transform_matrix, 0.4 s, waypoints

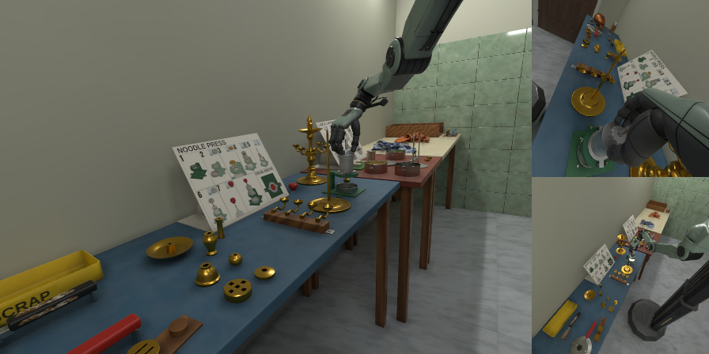R 563 -374 181, 1 -1 -100, 43 90 -1, 43, tips 20 25 149, 31 87 150, 8 87 150, -13 49 80. Base. Camera 10 646 357, 69 -69 -23, -72 -69 -8
matrix: -0.903 0.429 0.008 0.563 0.429 0.903 -0.011 -0.374 -0.011 -0.006 -1.000 0.181; gripper: 0.043; thumb: 0.020 0.025 0.149; index: 0.031 0.087 0.150; middle: 0.008 0.087 0.150; ring: -0.013 0.049 0.080
base: 0.000 0.000 0.000

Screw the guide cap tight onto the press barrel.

matrix: -0.903 0.430 0.008 0.563 0.430 0.903 -0.011 -0.374 -0.012 -0.007 -1.000 0.181; gripper: 0.030; thumb: 0.020 0.033 0.149; index: 0.031 0.083 0.150; middle: 0.008 0.080 0.150
